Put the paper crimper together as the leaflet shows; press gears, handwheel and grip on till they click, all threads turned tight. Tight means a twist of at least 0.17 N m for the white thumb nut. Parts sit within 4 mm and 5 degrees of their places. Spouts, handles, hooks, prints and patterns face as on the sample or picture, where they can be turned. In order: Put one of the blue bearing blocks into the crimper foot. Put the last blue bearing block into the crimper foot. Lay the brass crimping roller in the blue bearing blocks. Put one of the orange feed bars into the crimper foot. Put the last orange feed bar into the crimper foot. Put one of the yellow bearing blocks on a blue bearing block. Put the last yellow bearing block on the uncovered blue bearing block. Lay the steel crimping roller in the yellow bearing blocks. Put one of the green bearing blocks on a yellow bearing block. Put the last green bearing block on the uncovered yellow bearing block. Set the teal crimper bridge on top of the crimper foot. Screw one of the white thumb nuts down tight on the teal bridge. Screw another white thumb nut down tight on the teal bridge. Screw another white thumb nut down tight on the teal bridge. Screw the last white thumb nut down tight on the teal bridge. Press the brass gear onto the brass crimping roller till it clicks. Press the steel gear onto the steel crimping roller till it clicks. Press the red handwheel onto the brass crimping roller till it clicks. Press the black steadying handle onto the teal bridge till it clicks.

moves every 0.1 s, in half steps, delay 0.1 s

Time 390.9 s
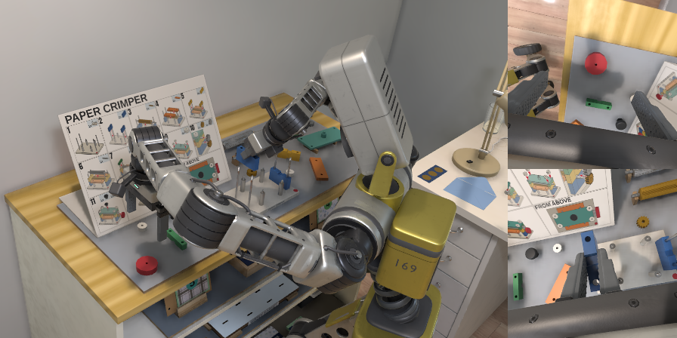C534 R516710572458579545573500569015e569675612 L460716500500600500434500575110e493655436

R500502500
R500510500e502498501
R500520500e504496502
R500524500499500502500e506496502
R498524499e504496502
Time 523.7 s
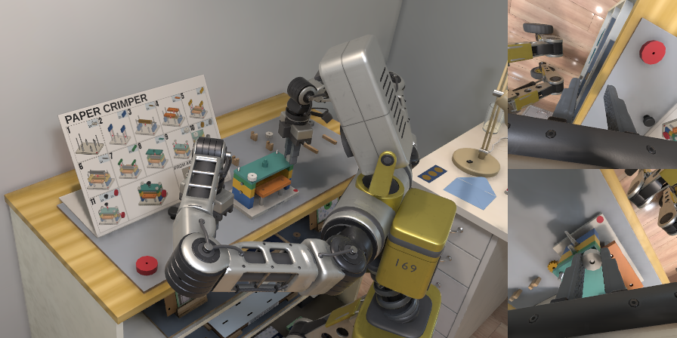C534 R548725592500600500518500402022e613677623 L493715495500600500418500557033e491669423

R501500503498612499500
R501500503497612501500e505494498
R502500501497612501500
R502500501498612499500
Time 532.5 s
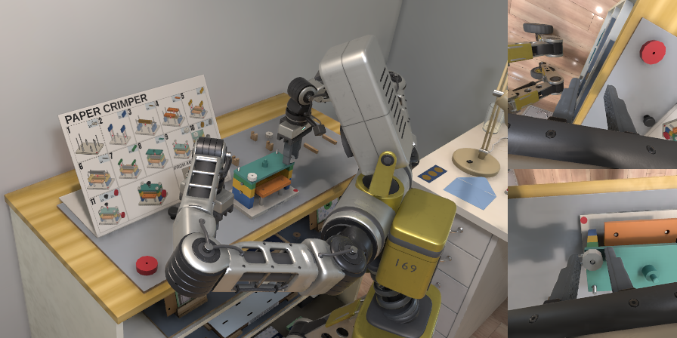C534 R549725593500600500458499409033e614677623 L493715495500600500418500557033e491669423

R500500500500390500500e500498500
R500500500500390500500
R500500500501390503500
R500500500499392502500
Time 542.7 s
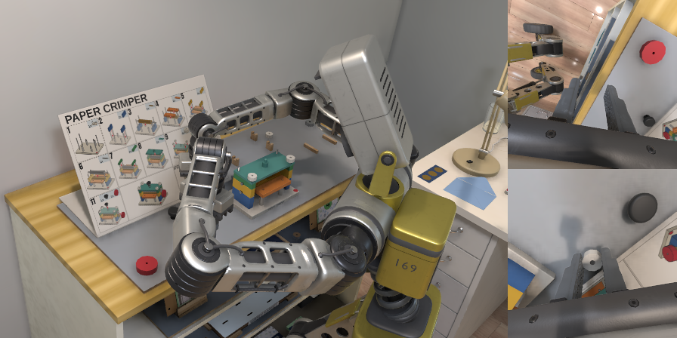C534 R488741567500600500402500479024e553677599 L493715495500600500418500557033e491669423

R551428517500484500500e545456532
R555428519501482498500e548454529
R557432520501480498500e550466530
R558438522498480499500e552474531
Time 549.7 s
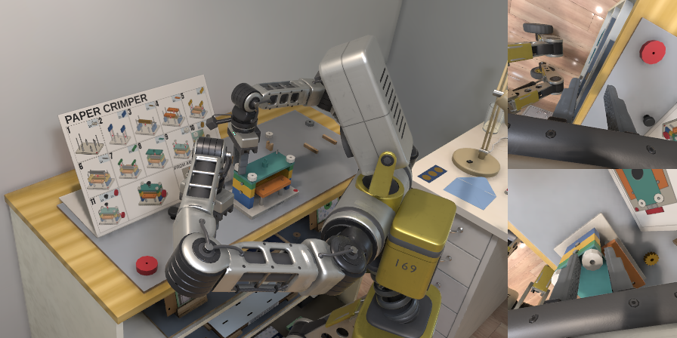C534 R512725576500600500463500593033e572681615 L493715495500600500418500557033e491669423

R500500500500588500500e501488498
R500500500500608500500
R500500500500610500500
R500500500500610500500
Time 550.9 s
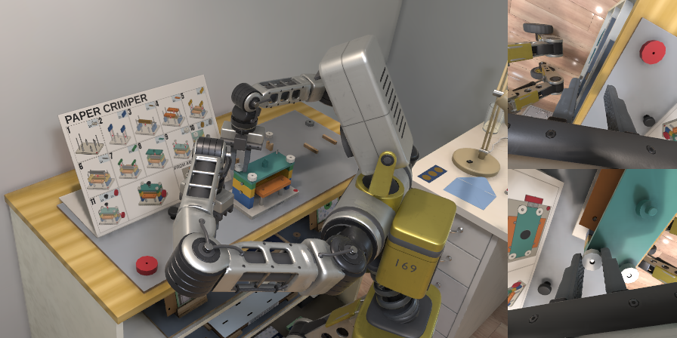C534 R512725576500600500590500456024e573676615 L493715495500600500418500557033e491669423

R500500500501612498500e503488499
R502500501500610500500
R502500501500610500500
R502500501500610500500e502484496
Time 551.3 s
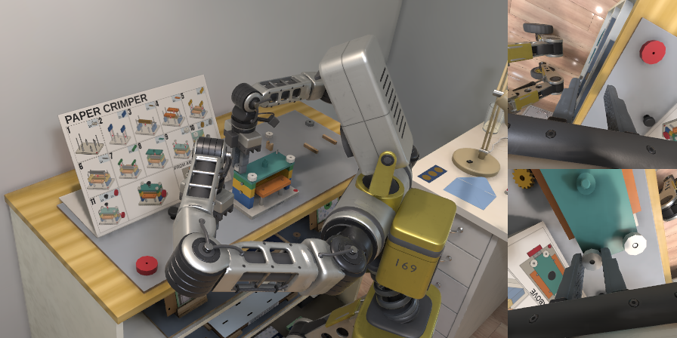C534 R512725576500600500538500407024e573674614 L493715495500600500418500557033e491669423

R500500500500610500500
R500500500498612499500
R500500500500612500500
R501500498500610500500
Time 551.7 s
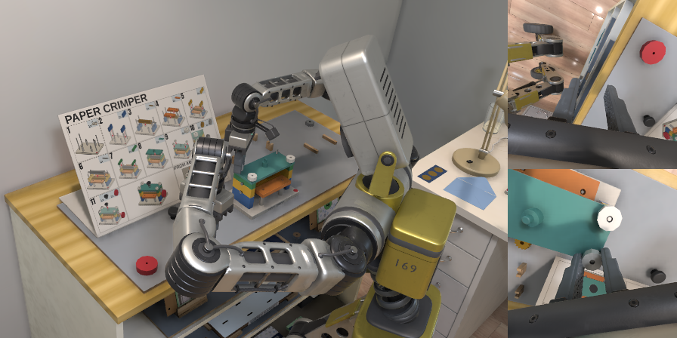C534 R512725576500600500447500415024e573671614 L493715495500600500418500557033e491669423

R501500498500610500500
R501500498500610500500e503484497
R500500500500610500500
R500500500500610500500
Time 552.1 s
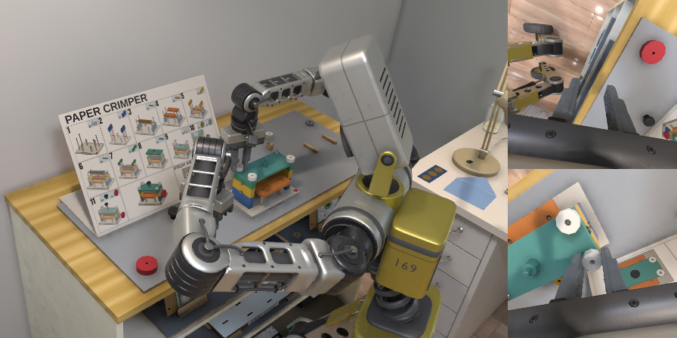C534 R512725576500600500402500482024e574668613 L493715495500600500418500557033e491669423

R500500500500612500500
R501500498500612500500e502482494
R501500498500602500500
R500500500500564500500
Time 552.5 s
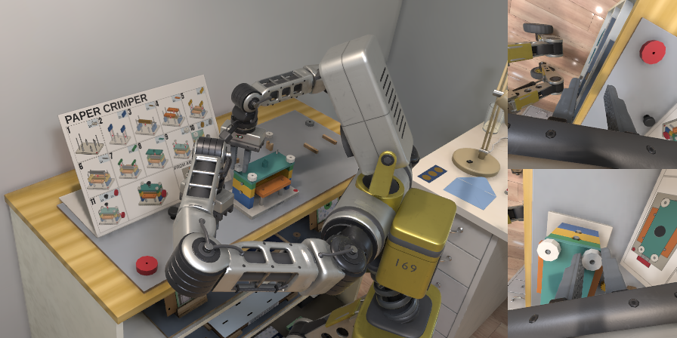C534 R512725576500600500414500551024e574665612 L493715495500600500418500557033e491669423

hold
R500500500500504500500
hold
hold
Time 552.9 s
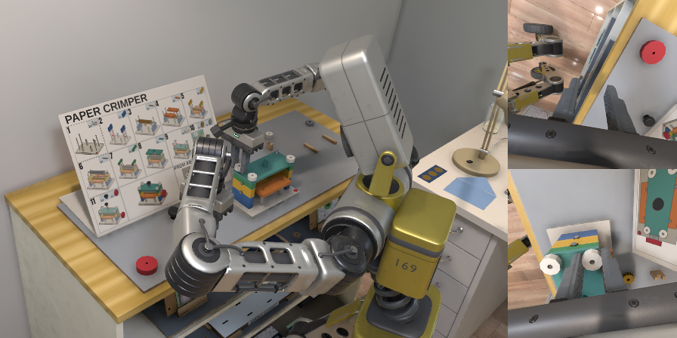C534 R512725576500600500426500567024e574665612 L493715495500600500418500557033e491669423

R500500500500454500510
R500500500500408500509
R500500500500390500500
R500500500500390500500
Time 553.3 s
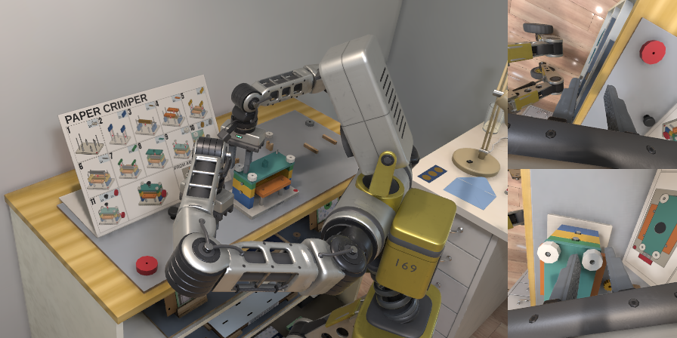C534 R512725576500600500402500518033e574667613 L493715495500600500418500557033e491669423

R500500500500390500500e501506503
R500502500500390500500
R500500500500390500500
R500500500500390500500
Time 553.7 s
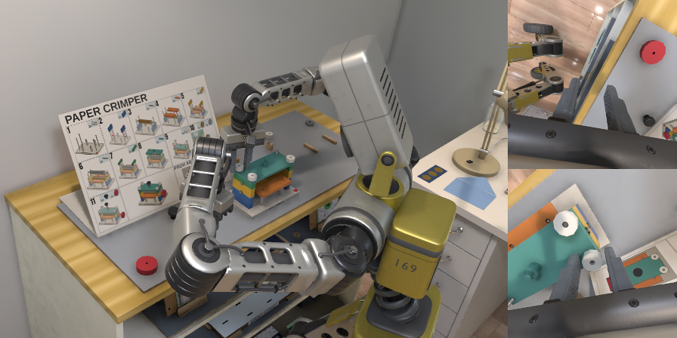C534 R512725576500600500427500432033e574670613 L493715495500600500418500557033e491669423

R500500500500390500500
R500500500500390500500
R500500500498390499500
R500500500500390500500e499508502
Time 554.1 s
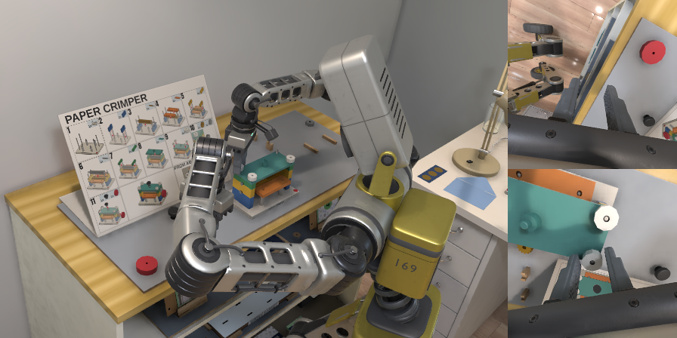C534 R512725576500600500501500400033e573673614 L493715495500600500418500557033e491669423

R500500500500390500500
R500500500500390500500
R500500500500390500500
R500500500500390500500e501508503
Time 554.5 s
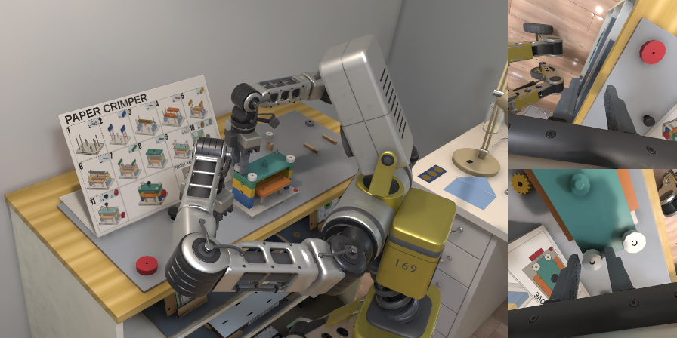C534 R512725576500600500574500433033e573675615 L493715495500600500418500557033e491669423

R500500500498390499500
R500500500498390499500
R500502500500390500500e498502499
R500500500500390500500
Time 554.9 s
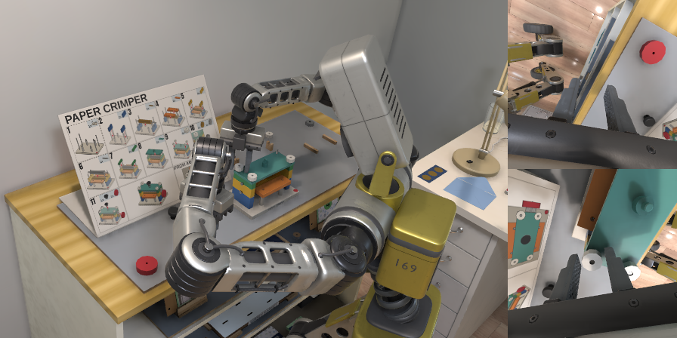C534 R512725576501600500600499499033e572677615 L493716495500600500418500557033e491669423

R501498498500390500500
R500500500500390500500
R500500500500388500500
R500500500500390500500
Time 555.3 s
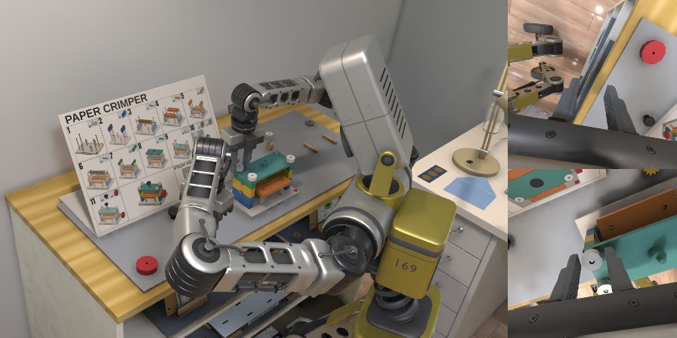C534 R512725576500600500568500573033e572679615 L493715495500600500418500557033e491669423

R500502500500390500500
R500500500498390499500e500500500
R500500500498390499500
R500500500500398500500
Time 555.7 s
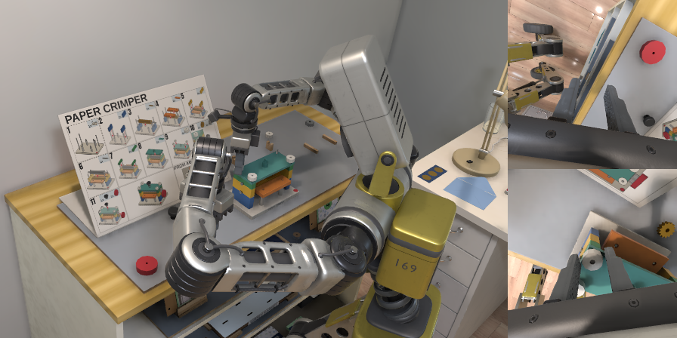C534 R512725576500600500492500600033e572680615 L493715495500600500418500557033e491669423

R500502500500436500500
R500500500500484500468
R500498500500542500500
R500498500500588500500
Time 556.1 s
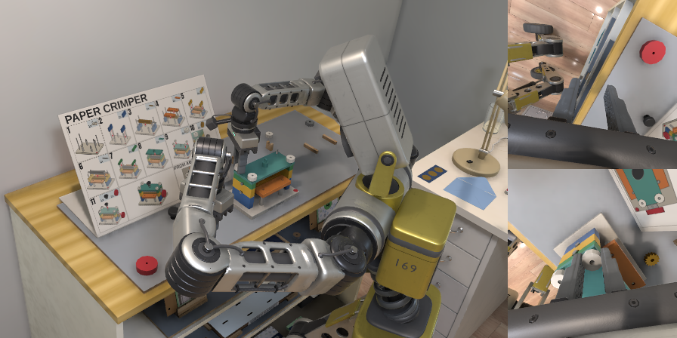C534 R512725576501600500486500599022e572681615 L493715495500600500418500557033e491669423

R500498500500608500500
R500498500500610500500
R500498500500610500500e503486499
R500498500500612500500
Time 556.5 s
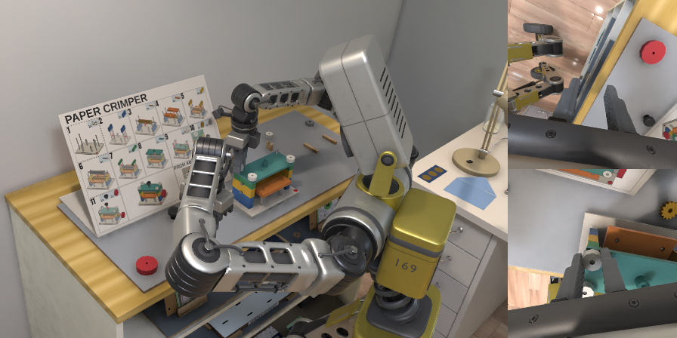C534 R512725576500600500555500583022e572679615 L493716495500600500418500557033e491669423

R500498500500612500500
R500498500501610498500
R500498500501610498500
R500498500501610498500e501486498
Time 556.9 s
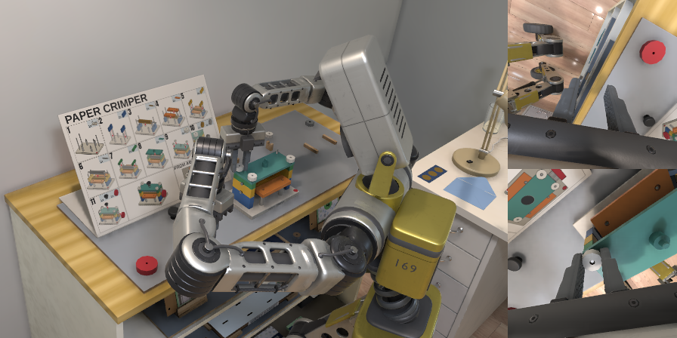C534 R512725576500600500599500515022e572678615 L493715495500600500418500557033e491669423

R500498500501610498500
R500498500501612498500
R502498501501612498500
R502498501501610498500
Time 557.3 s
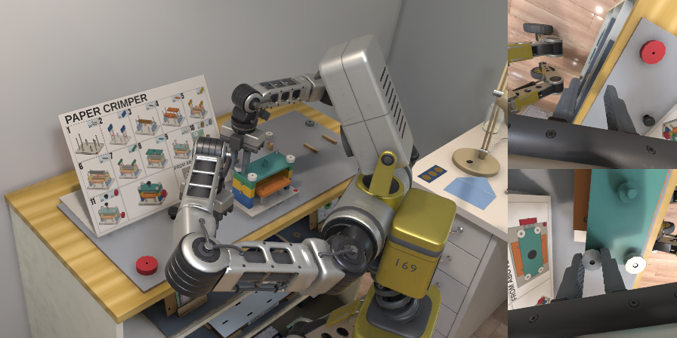C534 R512725576500600500577500436022e573676615 L493715495500600500418500557033e491669423

R502498501501610498500e502484496
R502498501499610497500
R500498500499612497500
R502498501498612499500
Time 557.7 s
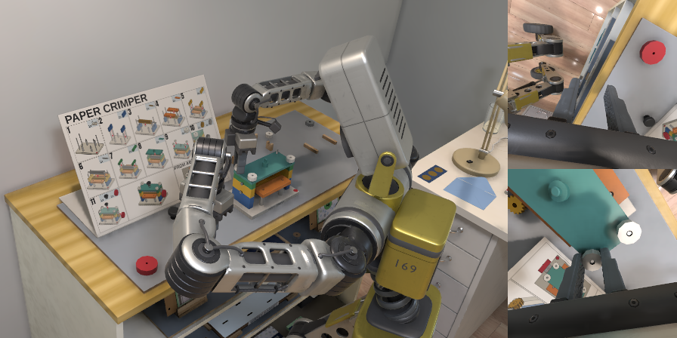C534 R512725576500600500505500400022e573673614 L493715495500600500418500557033e491669423

R502498501498610499500
R503498499498610499500e502484496
R501498498498610499500
R501498498498612499500
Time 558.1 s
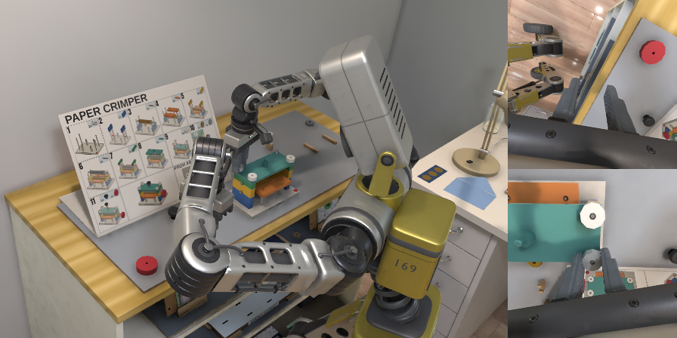C534 R512725576500600501423500437022e574670614 L493715495500600500418500557033e491669423

R501498498498612499500
R501498498498610499500
R501498498500610500500e503484497
R501498498500610500500
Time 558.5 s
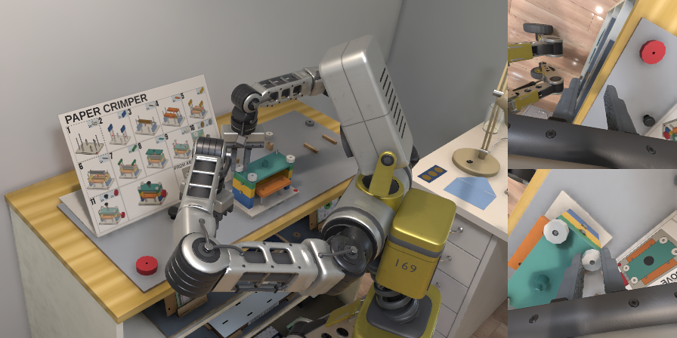C534 R512725576500600501400500504022e574668613 L493715495500600500418500557033e491669423

R501498498500610500500
R500498500500604500500
R500498500500564500500
R500498500500522500500
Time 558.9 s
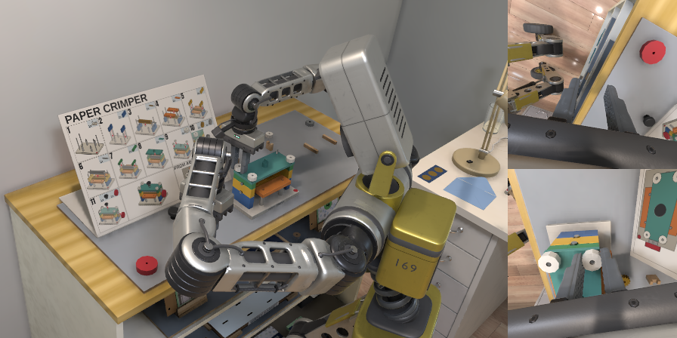C534 R512725576501600500426500568022e574666612 L493716495500600500418500557033e491669423

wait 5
R500496500
hold
hold
R500496500500454500510e502498501
R500496500499408502500
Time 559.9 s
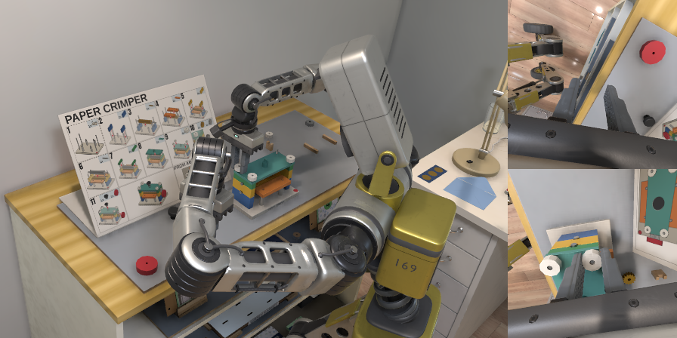C534 R512725576501600500418500557022e574666612 L493715495500600500418500557033e491669423

R500496500499392502500
R503502499500390500500
R500502500501390498500
R500502500501390498500
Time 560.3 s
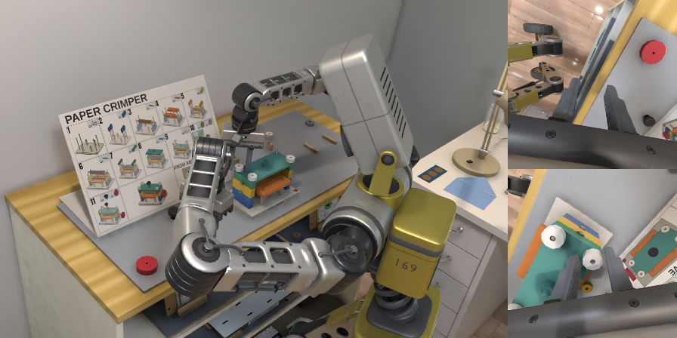C534 R512725576500600500402500479032e574669613 L493715495500600500418500557033e491669423

R500500500500390500500e499508502
R500500500499388502500
R500500500500388500500
R500500500500390500500
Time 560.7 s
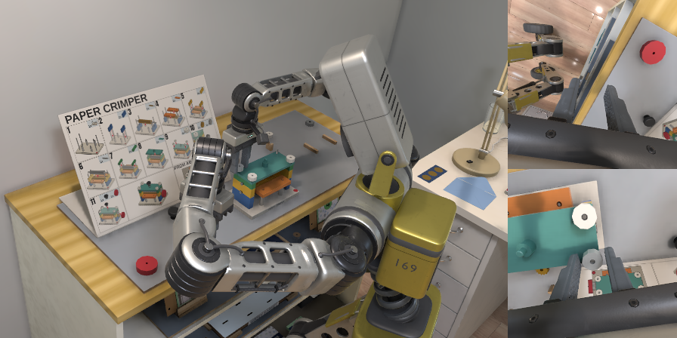C534 R512725576500600500450500413032e573671614 L493715495500600500418500557033e491669423

R500500500500390500500
R500500500500390500500e501508503
R500500500500390500500
R500500500500390500500
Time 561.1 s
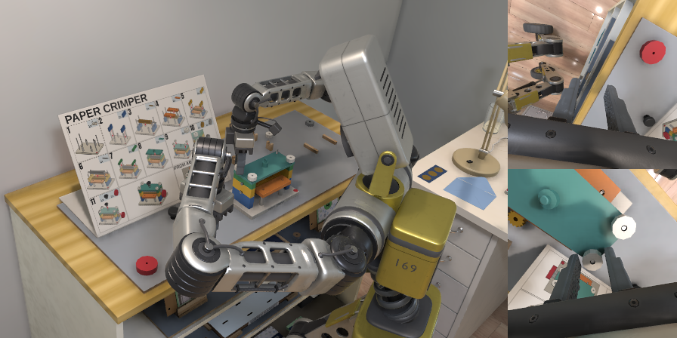C534 R512725576500600500540500408032e573674614 L493715495500600500418500557033e491669423

R500500500500390500500
R500500500500390500500e501508503
R500500500500390500500
R500500500500388500500
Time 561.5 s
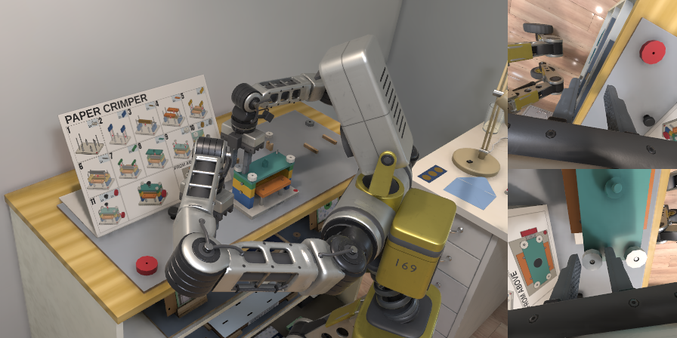C534 R512725576500600500591500458032e573676615 L493715495500600500418500557033e491669423

R500500500500388500500
R500500500498390499500e498502499
R500500500500390500500
R500500500500390500500
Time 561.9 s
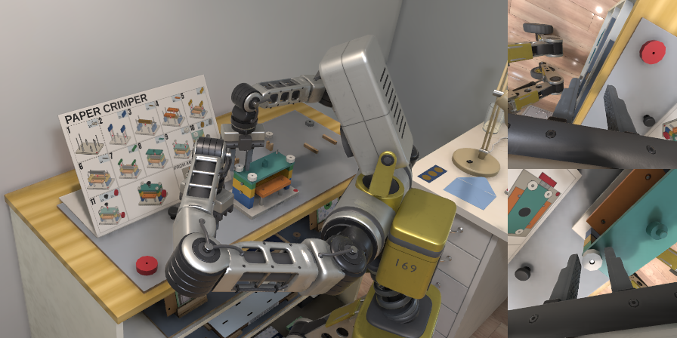C534 R512725576500600500587500548032e572677615 L493715495500600500418500557033e491669423

R501500498500390500500
R500500500500390500500
R500500500500390500500
R500500500500390500500
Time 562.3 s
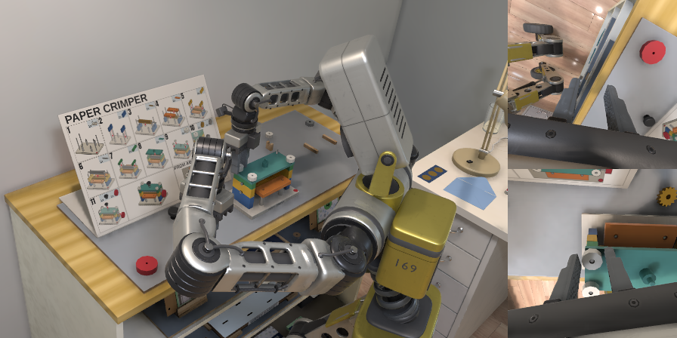C534 R512725576500600500533500594032e572680615 L493715495500600500418500557033e491669423

R500502500500388500500e498502499
R500500500500396500500
R500498500500436500500
R500500500500486500468
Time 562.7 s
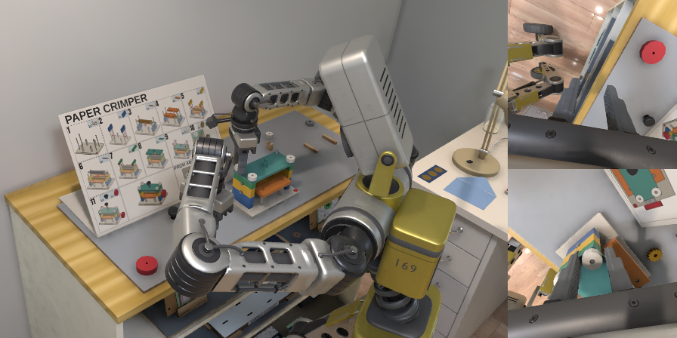C534 R512725576500600500465500594032e572681615 L493715495500600500418500557033e491669423

R500500500500542500500
R500500500500588500500
R500500500500608500500
R500500500500610500500e501488498
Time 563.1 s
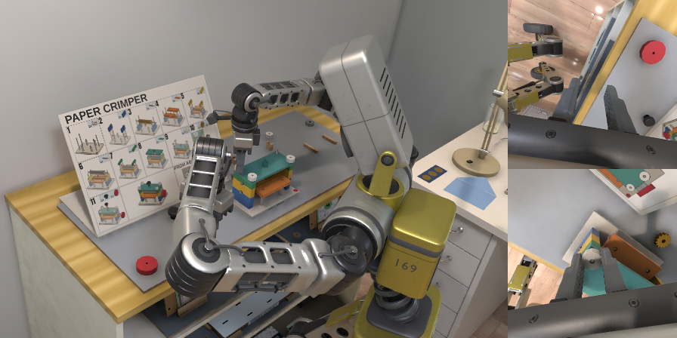C534 R512725576500600500518500598023e572680615 L493715495500600500418500557033e491669423

R500500500500610500500
R500500500500610500500
R500500500501612498500
R500500500501612498500
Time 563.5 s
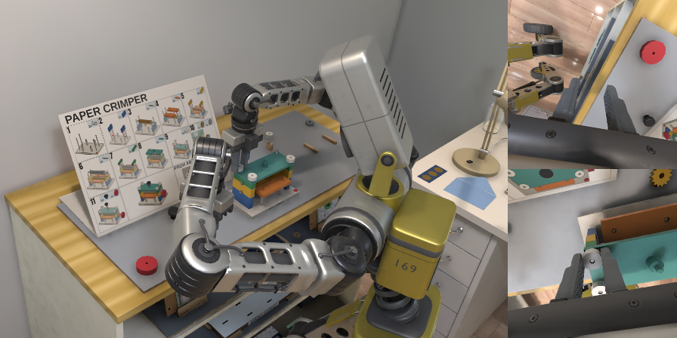C534 R512725576500600500585500553023e572679615 L493715495500600500418500557033e491669423

R500500500500610500500e503486499
R500500500501610498500
R500500500501610498500
R502500501500610500500
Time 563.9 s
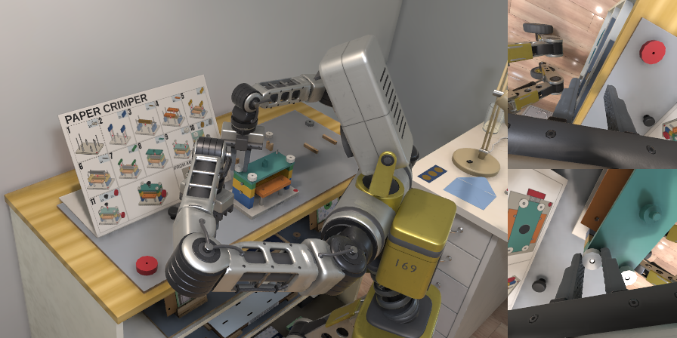C534 R512725576500600500596500473023e573676615 L493715495500600500418500557033e491669423

R502500501500612500500
R502500501501612498500e501488498
R502500501500610500500
R502500501500610500500
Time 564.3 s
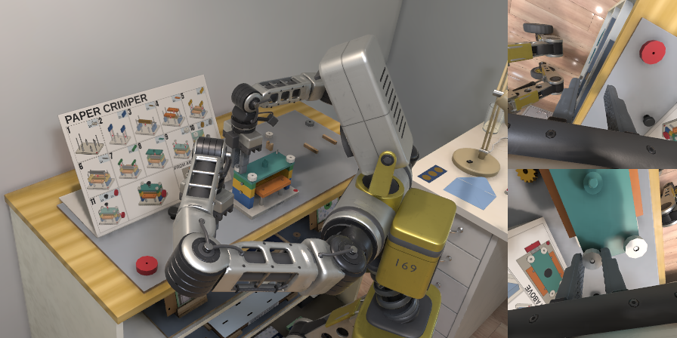C534 R512725576500600500545500411023e573674615 L493715495500600500418500557033e491669423

R502500501498610499500
R502500501500610500500e502486496
R502500501500612500500
R503500499498612499500
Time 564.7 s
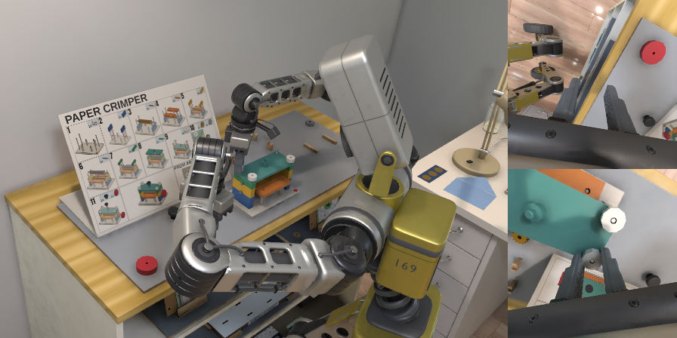C534 R512725576500600500454500411023e573672614 L493716495500600500418500557033e491669423

R503500499500610500500
R503500499500610500500e502484496
R501500498500610500500
R501500498500610500500
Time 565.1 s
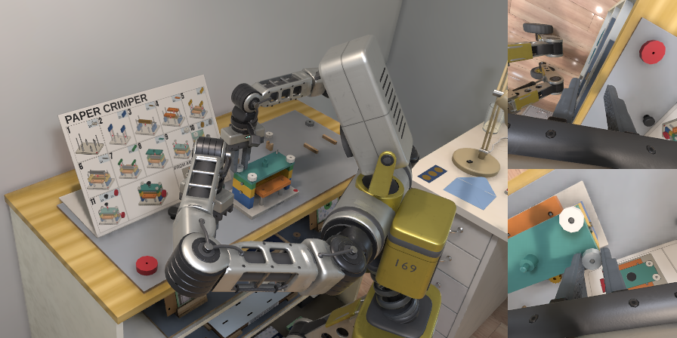C534 R512725576500600500404500474023e574669613 L493715495500600500418500557033e491669423

R501500498500610500500
R501500498500610500500
R501500498500612500500e504482495
R501500498500604500500
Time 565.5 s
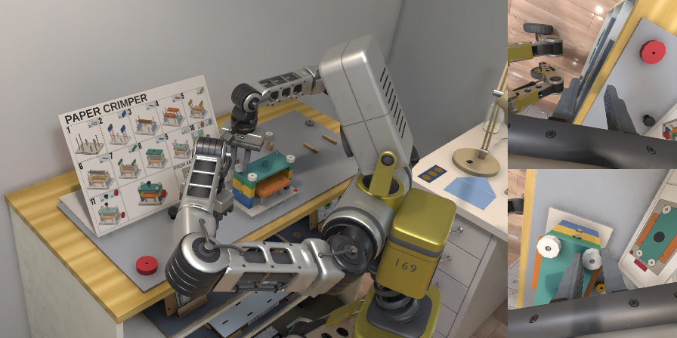C534 R512725576500600500415500553023e574667613 L493716495500600500418500557033e491669423

R501500498500564500500
R500500500500522500500
hold
hold
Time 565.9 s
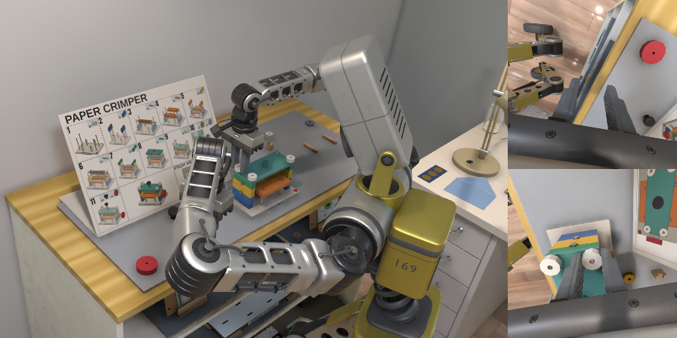C534 R512725576500600500427500568023e574665612 L493715495500600500418500557033e491669423

hold
hold
R500502500
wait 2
R500502500500456500510
R500502500500414500500
R500502500500398500500
R500500500500396500500
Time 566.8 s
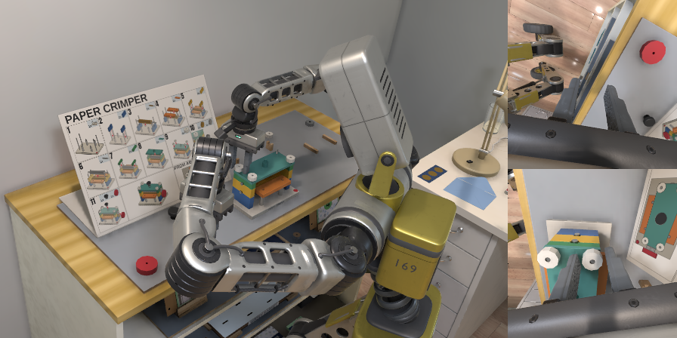C534 R512725576500600500406500533033e574668613 L493715495500600500418500557033e491669423

R500500500500396500500e497506501
R500500500500396500500
R501498498500396500500
R500500500500396500500
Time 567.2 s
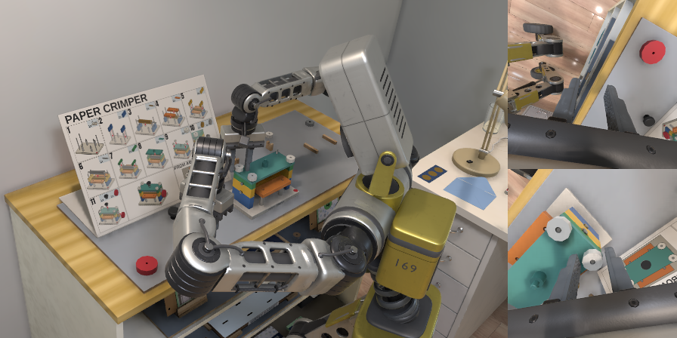C534 R512725576500600500410500457033e574670614 L493715495500600500418500557033e491669423

R500502500498396499500
R500500500498396499500
R500500500499396502500e499508502
R500500500499396502500
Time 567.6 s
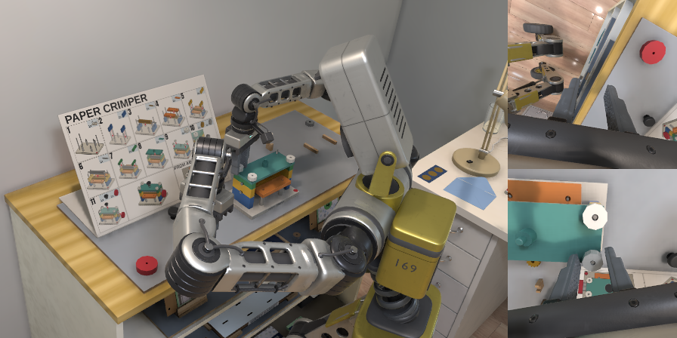C534 R512725576501600500467500406033e573673614 L493715495500600500418500557033e491669423

R500500500500396500500
R500500500500396500500
R500500500500396500500
R500500500500404500500e498502499
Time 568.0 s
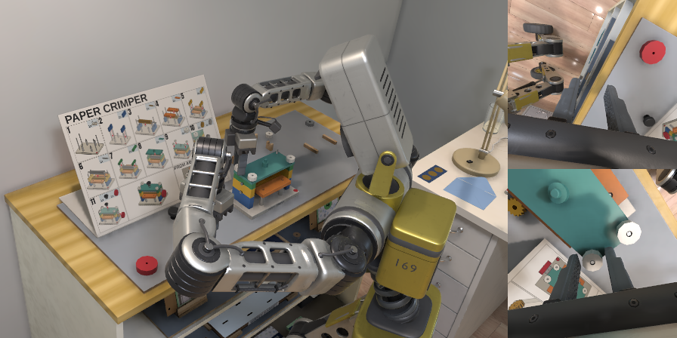C534 R512725576500600500543500410033e573675615 L493715495500600500418500557033e491669423

R500500500500440500500
R500500500500484500467
R500500500500540500500
R500500500500584500500
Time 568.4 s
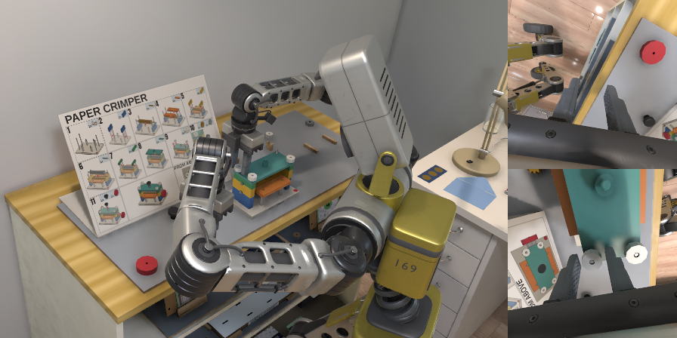C534 R512725576500600500563500422022e573675615 L493715495500600500418500557033e491669423

R500500500500602500500
R500500500500604500500
R500500500500604500500e504488500
R500500500500604500500
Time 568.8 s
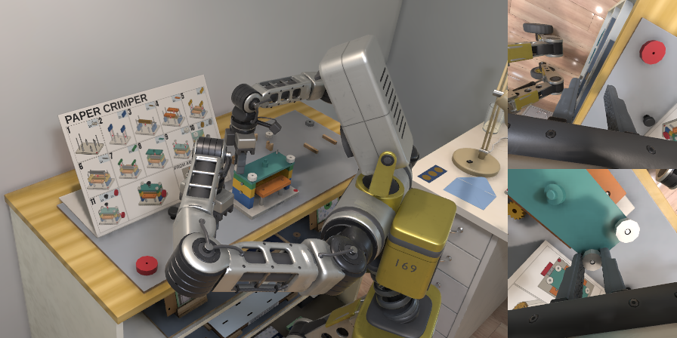C534 R512725576500600500501500400022e573673614 L493715495500600500418500557033e491669423

R500500500500604500500
R500500500500600500500
R500500500500578500500
R500500500500468500500
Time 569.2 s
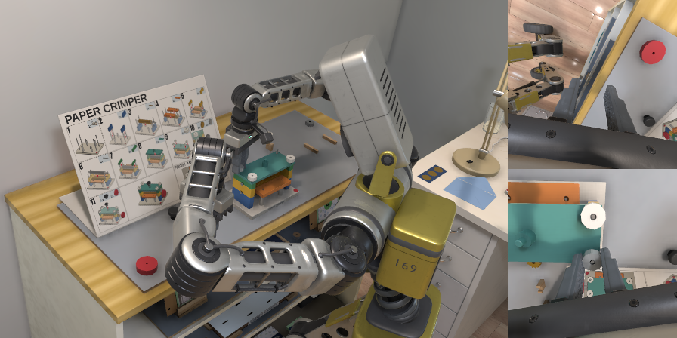C534 R512725576500600500431500428022e573672614 L493715495500600500418500557033e491669423

hold
hold
hold
hold
